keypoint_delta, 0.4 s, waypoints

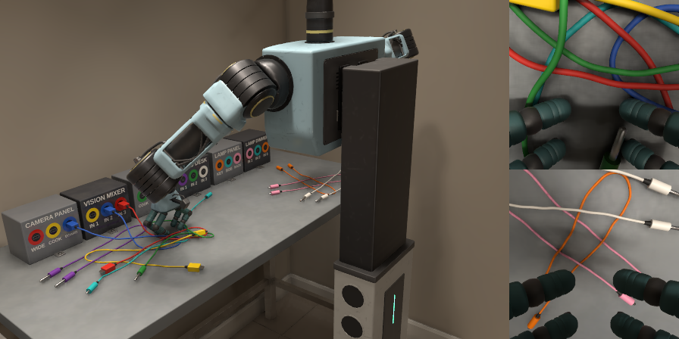R 167 501 1623, 0 100 0, -42 0 -91, 24, tips 19 -20 109, 19 20 109, -19 20 109, -19 -20 109. L -272 643 1297, 0 100 0, -64 0 -77, 31, tips 19 24 111, 19 -23 111, -19 -29 114, -19 29 114. Base. Camera 641, -1 33 94, 100 4 0

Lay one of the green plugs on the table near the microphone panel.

R500500500502500504498500496t500500500i500500500m500500500r500500500 L499489500493500490509500509t500506502i500493502m500499500r500501501 B500500500
